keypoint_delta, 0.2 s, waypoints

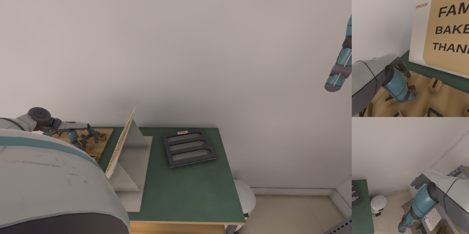R 324 117 301, 0 100 0, 75 0 66, 119, tips 21 -14 152, 30 130 154, 6 130 155. L -457 630 595, 30 94 -19, -66 6 -75, 30, tips 21 -24 153, 22 -93 155, 9 -55 92. Base. Camera 1491, 0 60 80, 100 0 0

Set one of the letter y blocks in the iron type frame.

R500501500500499500500499500 L477519525545466459538470453t500500500m500500500 B500500500
